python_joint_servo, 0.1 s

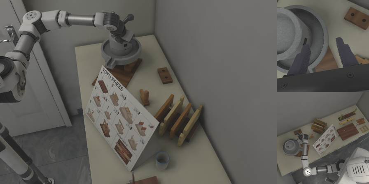R joints -48 99 84 102 111 81 -69, 858 -7 275, 55 12 -83, 22 -98 0, 51. Torso joints 687. Base. Camera 206 -776 1020, 45 48 -75, 73 -68 0
arm.servo_j([-0.841, 1.731, 1.462, 1.788, 1.941, 1.417, -1.207])
arm.gripper.move(0.051)
torso.move(0.687)
base.move(0.000, 0.000, 0.000)

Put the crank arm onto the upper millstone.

arm.servo_j([-0.847, 1.685, 1.457, 1.838, 1.949, 1.358, -1.090])
torso.move(0.688)
